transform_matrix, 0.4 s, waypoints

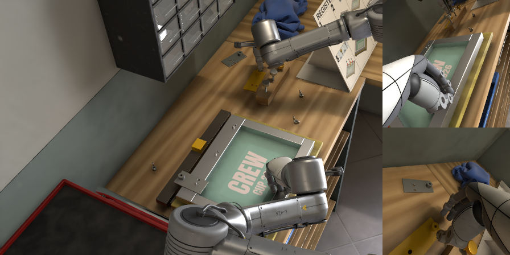R 696 -572 850, 0 0 -100, 36 -93 0, 29, tips 15 28 134, 26 73 135, 7 73 135, -11 44 71. L 435 -84 877, 0 -1 -100, -74 67 -1, 0, tips 18 -46 132, 24 -57 134, 6 -58 134, -11 -61 131. Base. Camera 222 631 1926, 38 -57 -73, -88 -45 -11
right matrix: 0.934 0.357 0.002 0.696 0.357 -0.934 -0.002 -0.572 0.001 0.002 -1.000 0.850; gripper: 0.029; thumb: 0.015 0.028 0.134; index: 0.026 0.073 0.135; middle: 0.007 0.073 0.135; ring: -0.011 0.044 0.071
left matrix: -0.668 -0.744 0.005 0.435 -0.744 0.668 -0.006 -0.084 0.001 -0.007 -1.000 0.877; gripper: 0.000; thumb: 0.018 -0.046 0.132; index: 0.024 -0.057 0.134; middle: 0.006 -0.058 0.134; ring: -0.011 -0.061 0.131
base: 0.000 0.000 0.000

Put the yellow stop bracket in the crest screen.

right matrix: 0.934 0.357 0.001 0.698 0.357 -0.934 -0.002 -0.571 0.000 0.002 -1.000 0.849; thumb: 0.014 0.028 0.134
left matrix: -0.665 -0.747 0.001 0.436 -0.747 0.665 0.000 -0.083 -0.001 -0.001 -1.000 0.867; gripper: 0.001; thumb: 0.017 -0.047 0.132; index: 0.024 -0.056 0.134; ring: -0.011 -0.062 0.131
